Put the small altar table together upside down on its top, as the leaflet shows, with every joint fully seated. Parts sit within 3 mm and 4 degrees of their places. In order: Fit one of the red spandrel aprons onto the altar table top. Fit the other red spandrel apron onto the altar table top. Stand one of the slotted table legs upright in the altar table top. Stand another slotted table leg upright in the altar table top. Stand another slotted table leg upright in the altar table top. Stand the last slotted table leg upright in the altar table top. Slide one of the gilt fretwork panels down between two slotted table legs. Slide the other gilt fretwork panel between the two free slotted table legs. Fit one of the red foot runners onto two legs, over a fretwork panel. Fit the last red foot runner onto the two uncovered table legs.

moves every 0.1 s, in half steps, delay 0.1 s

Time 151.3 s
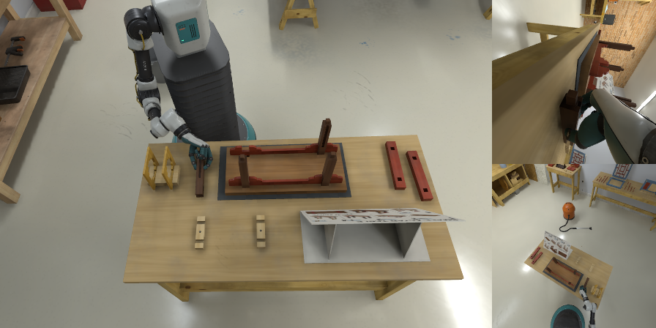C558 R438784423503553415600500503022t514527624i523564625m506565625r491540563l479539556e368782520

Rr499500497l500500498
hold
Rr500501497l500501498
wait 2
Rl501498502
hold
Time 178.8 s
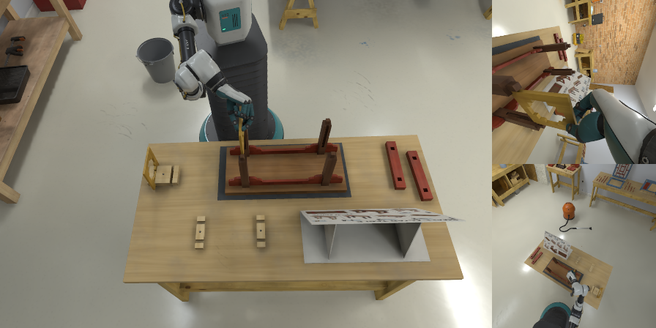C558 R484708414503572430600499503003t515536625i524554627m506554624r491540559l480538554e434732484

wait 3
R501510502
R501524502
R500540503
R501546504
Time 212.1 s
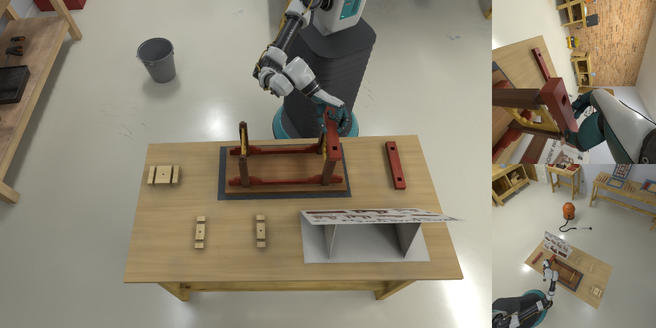C558 R559723421507573432600493502029t515524624i524569626m507567625r490540557l479538554e506735505

R502500503499500498500
hold
hold
hold
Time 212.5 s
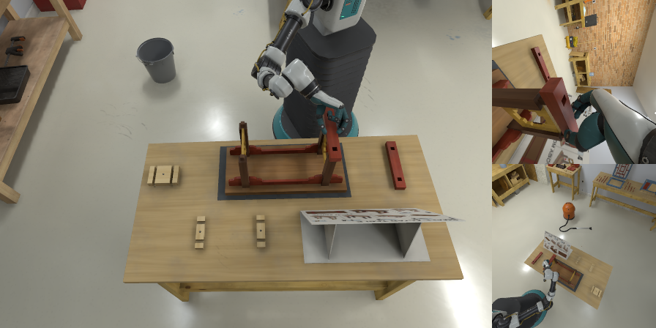C558 R559724421508573432600492502029t515524624i524569626m507567625r490540557l479538554e506736506

R500498503
R500500503
R500502503
R501504502
R502506503
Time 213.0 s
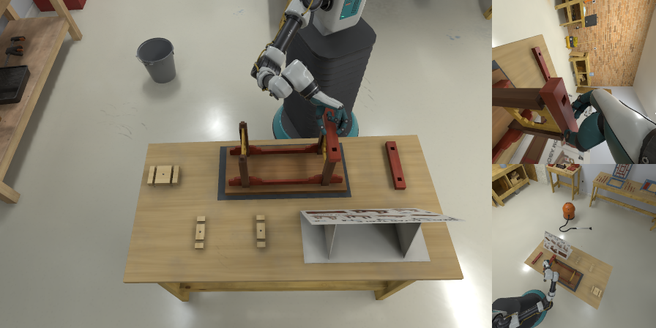C558 R559725421508573432600492502029t515524624i524569626m507567625r490540557l479538554e506736506

R502506503
R501506504
R500506503
R501508504
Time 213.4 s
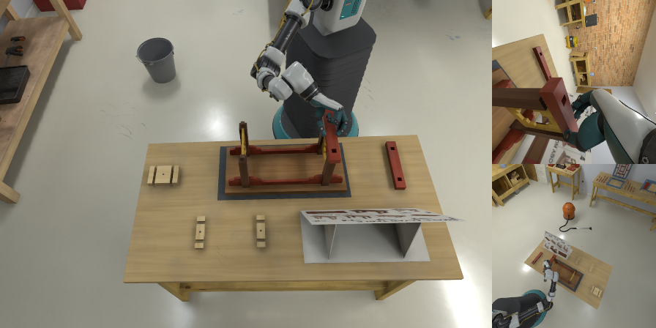C558 R559727421508573432600492502029t515524624i524569626m507567625r490540557l479538554e505737507

R502508503
R502508503
R502506503
R501504504
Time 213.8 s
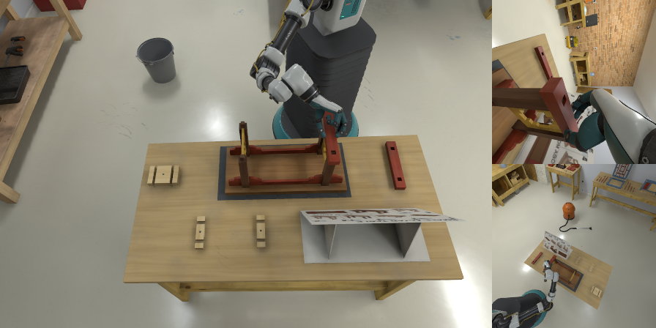C558 R559730421507573432600492502029t515524624i524569626m507567625r490540557l479538554e505738508

hold
hold
R501498502
hold
hold
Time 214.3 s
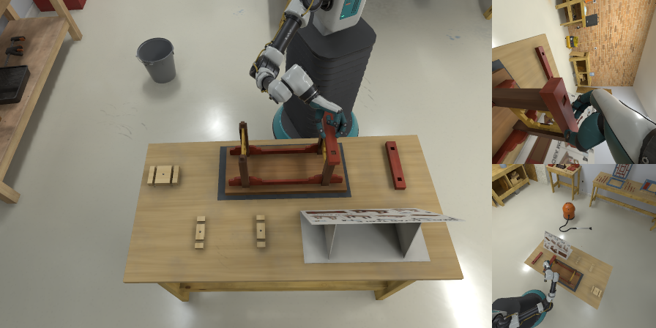C558 R559730421508573432600492502029t514524624i524569626m507567625r490540557l479538554e504738508

hold
Rt502511498i499493499m500496499l500500501
Rt499500500i500499500m500499500l500500501
Rt500498500i500502500m500502500l501500500
Rt500496500i500504500m500504500l501500500
Rt501490500i500511500m500512500r500500502l500500501
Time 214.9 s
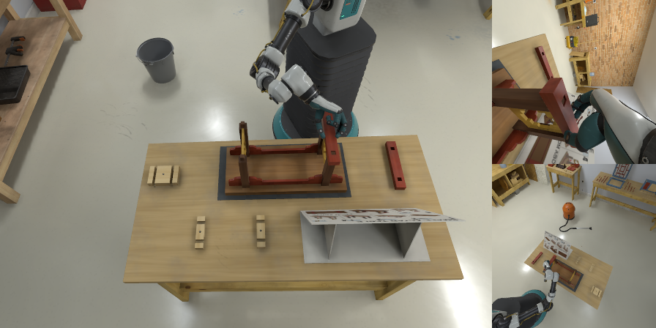C558 R559730421508573432600492502033t514522624i525571626m506569625r490540557l479538554e504738508

R501498502t501483500i499516499m500521499r500498503l500501503
Rt501488500i499512499m500517499r500500505l500500503
Rm500507500r500500504
Ri500501500r500500503l500500502
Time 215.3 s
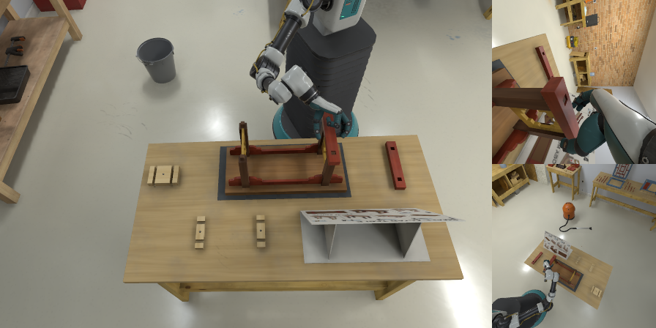C558 R559731421508573432600492502065t515508624i524586625m507588625r491540561l479538557e504738508

hold
Rm500499500r500500502l500501501
Rl500501501
hold
Rr499500502
R502484509
R501460517r500501501
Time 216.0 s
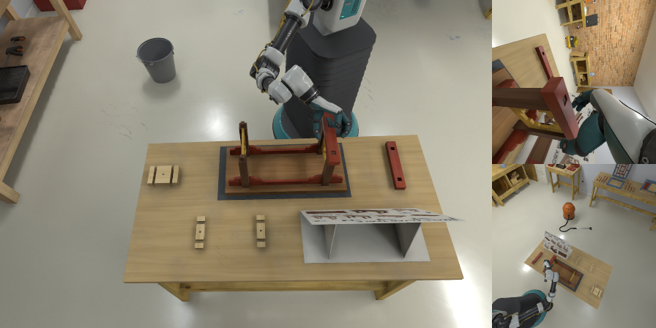C558 R559731421508573432600492502064t515507624i524586625m507587625r490540565l479539559e504738508

R502438522
R505430516
R520440512501500502500
R543456509
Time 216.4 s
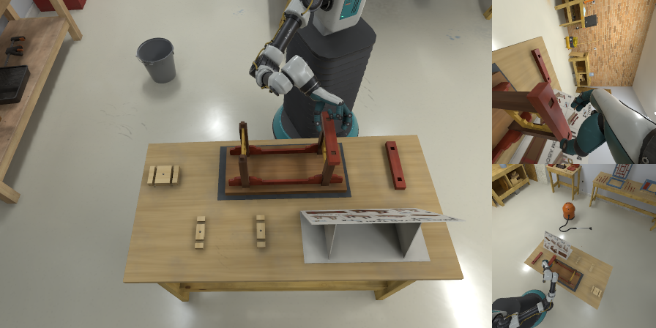C558 R559721423508573432600492502064t515507624i524586625m507587625r490540566l479539559e504735506

R569482507502500503500
R592506504502502503500
R605530504504502505500
R611546504502502503500
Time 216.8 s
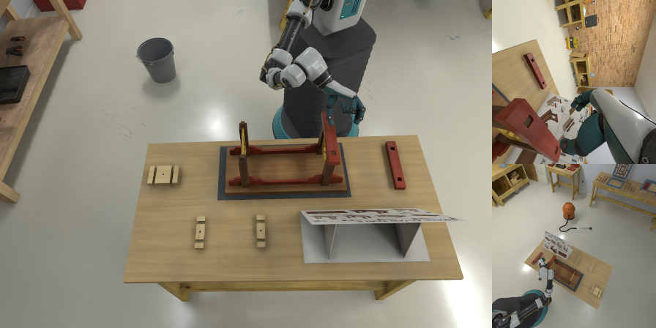C558 R570717424506574433600494502064t515507624i524586625m507587625r490541566l479539559e516736500

R608556504502502503500
R608560504504502502500
R609558506504502502500
R609558506504502502500
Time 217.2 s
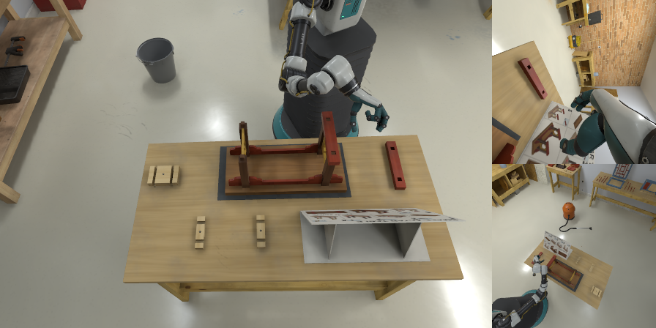C558 R591728424503576435600496500064t515507624i524586625m507587625r490541566l479539559e535744498

R611562504502502503500
R608562504502502503500
R602566506502502503500
R593576508502500503500
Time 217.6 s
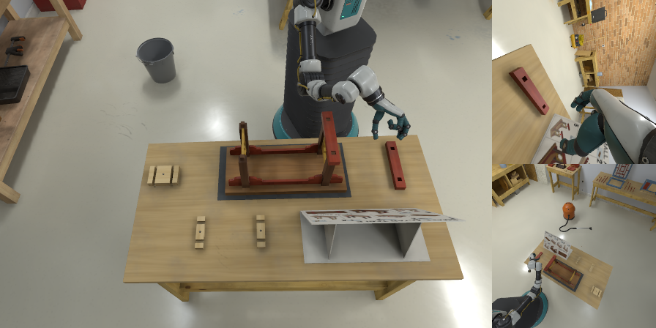C558 R612741425501578437600498498064t515507624i524586625m507587625r490541566l479539559e553751502

R578588512
R561594513501500502500
R540594512
R517582509
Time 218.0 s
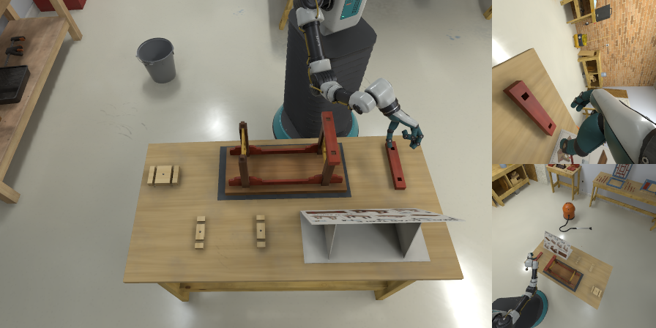C558 R628758426499579439600500498064t515507624i524586625m507587625r490541566l479539559e566757509

R502570509
R497552502
R499532498
hold
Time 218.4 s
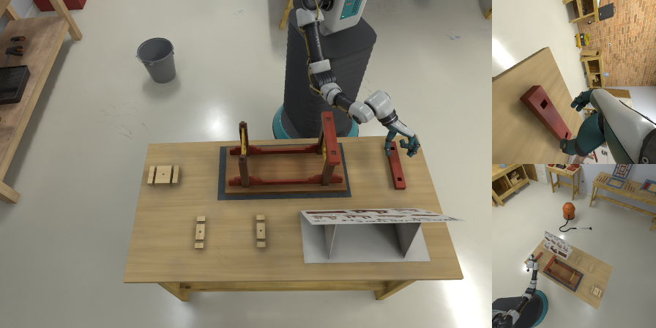C558 R630774427499579439600500498064t515507624i524586625m507587625r490541566l479539559e565763514

hold
hold
hold
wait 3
R500512497t500514500i500488500m500488500
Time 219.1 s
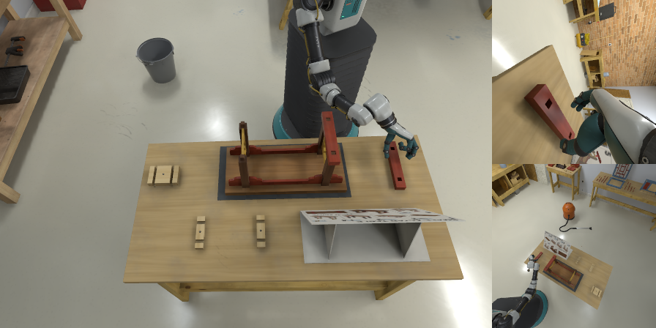C558 R630775427499579439600500498064t515507624i524586625m507587625r490541566l479539559e565763514

R499528493
R500540490t500512500i500488500m500488500
R500534490t500509500i500488500m500488500
R501528492t500508500i500490500m500490500
